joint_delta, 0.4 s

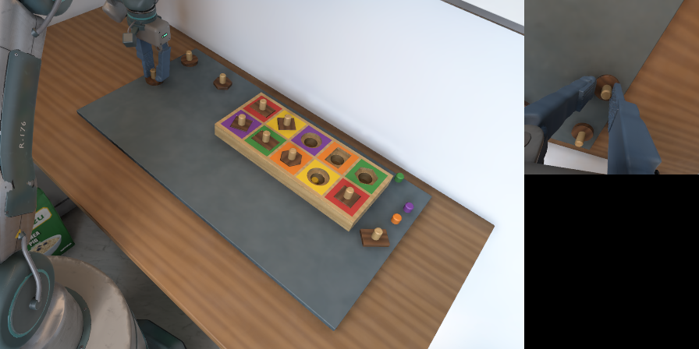R joints -21 40 79 0 60 23, 626 231 35, -1 0 -100, 4 100 0, 26. Torso joints 27. Base. Camera 17 -361 659, 58 24 -78, 48 -88 9

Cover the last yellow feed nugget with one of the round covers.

R500496497500507500486 B500500500
